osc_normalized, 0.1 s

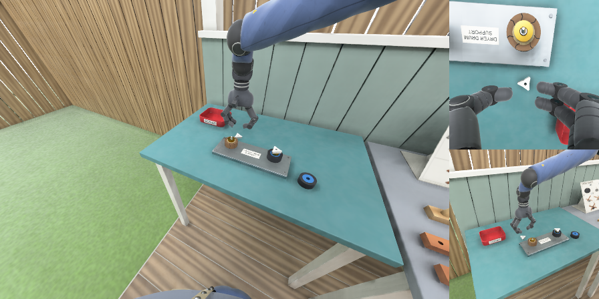R 755 73 71, 1 -1 -100, 26 97 0, 39, tips 0 -31 159, 15 30 160, -15 30 161. Camera 139 15 455, 74 15 -65, 20 -98 0

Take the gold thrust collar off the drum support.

[-0.106, 0.021, 0.052, 0.000, 0.000, 0.000, 0.48, 0.000, 0.000, 0.000, 0.000, 0.000, 0.000, 0.000, 0.000, 0.000]
